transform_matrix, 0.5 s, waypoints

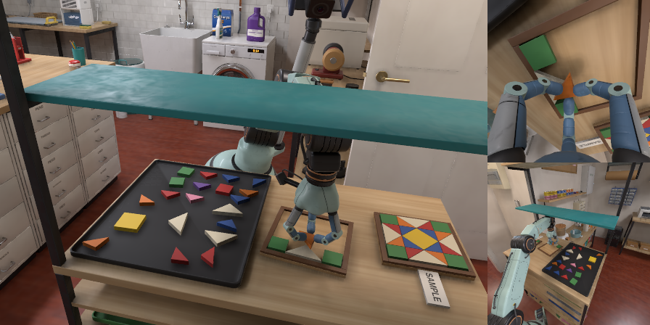R 469 -405 39, -1 1 -100, 45 89 0, 18, tips 0 -19 133, 13 8 132, -14 9 132. Base. Camera 776 -973 547, -59 66 -47, 73 69 4
matrix: -0.894 0.448 -0.010 0.469 0.448 0.894 0.005 -0.405 0.011 0.000 -1.000 0.039; gripper: 0.018; thumb: 0.000 -0.019 0.133; index: 0.013 0.008 0.132; middle: -0.014 0.009 0.132
base: 0.000 0.000 0.000

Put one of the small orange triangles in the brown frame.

matrix: -0.934 0.357 0.001 0.493 0.357 0.934 0.006 -0.405 0.001 0.006 -1.000 0.033; gripper: 0.003; thumb: 0.000 -0.013 0.129; index: 0.007 0.004 0.127; middle: -0.008 0.004 0.127
